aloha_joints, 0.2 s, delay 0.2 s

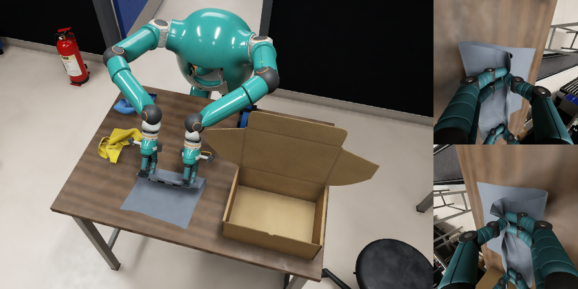R joints 133 44 -99 72 -96 63 61, 724 -69 67, 52 0 -85, -85 -1 -52, 0, tips 0 -6 142, 12 7 144, -12 7 144. L joints 137 46 -107 74 -91 57 61, 724 90 66, 53 0 -85, 85 -1 53, 0, tips 0 4 143, 12 -6 145, -12 -7 145. Torso joints 351. Base. Camera 1332 349 1184, -58 -14 -80, -25 97 1
[2.394, 0.804, -1.866, 1.300, -1.586, 1.002, 1.062, 0.00, 0.000, 0.004, 0.143, 0.012, -0.006, 0.145, -0.012, -0.007, 0.145, 2.321, 0.763, -1.720, 1.257, -1.673, 1.099, 1.068, 0.00, 0.000, -0.006, 0.142, 0.012, 0.007, 0.144, -0.012, 0.007, 0.144, 0.351, 0.000, 0.000, 0.000]

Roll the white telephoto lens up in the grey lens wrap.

[2.387, 0.794, -1.861, 1.272, -1.579, 1.005, 1.042, 0.07, 0.000, 0.016, 0.146, 0.012, -0.014, 0.147, -0.012, -0.014, 0.147, 2.318, 0.751, -1.716, 1.227, -1.667, 1.100, 1.049, 0.00, 0.000, -0.008, 0.143, 0.012, 0.009, 0.145, -0.012, 0.010, 0.145, 0.351, 0.000, 0.000, 0.000]
